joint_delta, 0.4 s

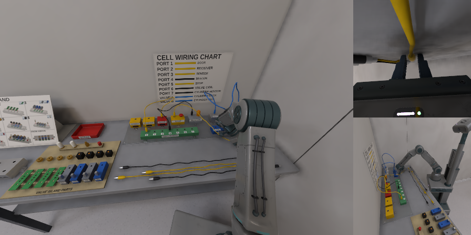R joints -4 40 0 97 -50 78 -40, 541 -130 15, -26 -77 -58, 95 -32 0, 22. Torso joints 374. Base. Head 14 37. Camera 7 172 579, 77 20 -61, 25 -97 0

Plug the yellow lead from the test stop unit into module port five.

R500496500502500498502478 B500500500 E500500
